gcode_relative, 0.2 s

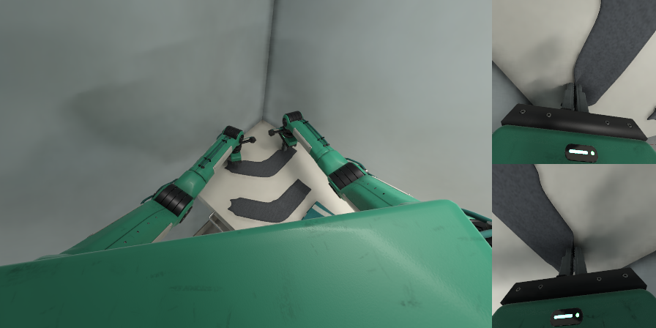R 681 -303 814, 0 0 -100, 98 21 0, 5. L 630 -33 814, 0 -1 -100, -100 -3 0, 3. Base. Camera 123 -11 1610, 52 -8 -85, -14 -99 0

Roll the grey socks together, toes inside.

T1 G91 G1 X-3.7 Y-0.2 Z-0.5 A0.0 B0.0 C-0.5 S2.1
T2 G91 G1 X-3.7 Y-0.2 Z0.3 A0.0 B0.0 C0.2 S1.3
